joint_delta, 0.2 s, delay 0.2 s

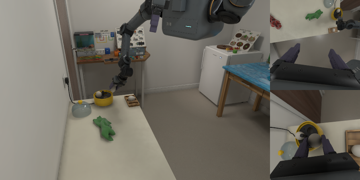R joints -1 62 -57 108 -15 -83 8, 257 -441 131, 18 -62 -76, -91 18 -37, 42. L joints 129 33 -89 129 -70 36 -25, 320 41 643, 1 -23 -97, -68 -71 16, 94. Torso joints 765. Base. Camera 927 675 760, -55 -70 -45, -78 62 -1

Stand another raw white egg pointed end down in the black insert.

R652459381427381435359497 B500500500
